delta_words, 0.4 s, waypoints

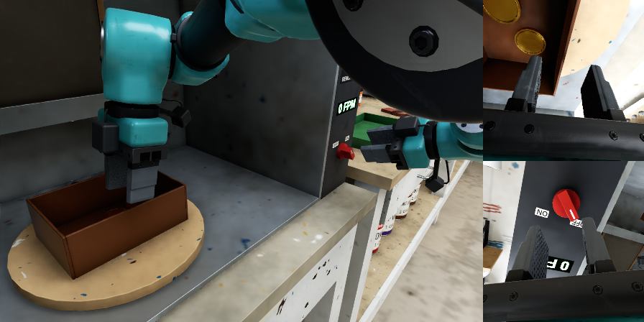R 272 225 606, -70 34 63, -45 47 -76, 40. L -155 219 403, -11 99 -13, 75 0 -66, 46. Camera 346, 1 40 92, 100 -2 0

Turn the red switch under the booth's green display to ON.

R left 2 down 23 near 6 tipaway 17 cw 7 tipright 6 L right 0
